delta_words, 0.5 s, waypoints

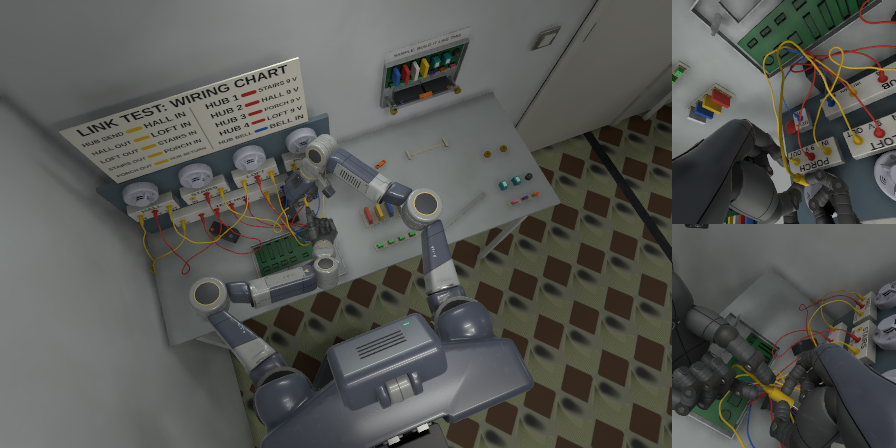R -127 1181 523, 18 98 2, -92 17 -36, 1, tips 17 34 106, 19 56 108, 6 45 63, -10 43 56, -22 42 51. L -110 1175 485, -31 -10 95, -22 -96 -17, 16, tips 15 -25 124, 15 -69 125, 6 -43 74, -10 -40 66, -22 -39 60. Base. Camera 1474, -3 93 36, 100 3 0

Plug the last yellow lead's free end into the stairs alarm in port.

R away 1 tipaway 0 close 1t501504498i501494497m500499501r500500500l501499501 L left 5 away 9 tipaway 0t500500500i499500500m500500500r500500500l500500500 B500500500
